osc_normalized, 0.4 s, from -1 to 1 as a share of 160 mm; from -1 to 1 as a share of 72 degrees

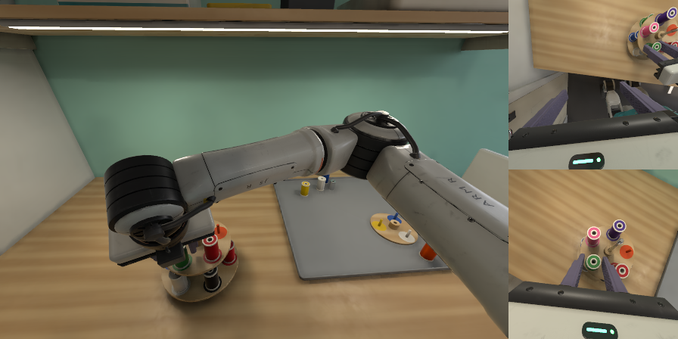R 449 28 131, 47 4 -88, 9 -100 0, 42. L 370 269 297, 0 0 -100, 0 -100 0, 128. Base. Head -20 30. Camera 155 -31 472, 81 -29 -50, -34 -94 0

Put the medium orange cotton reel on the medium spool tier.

[-0.003, -0.006, 0.098, 0.000, 0.000, 0.000, 0.34, 0.000, 0.000, 0.000, 0.000, 0.000, 0.000, -1.00, 0.000, 0.000, 0.000, 0.000, 0.000]
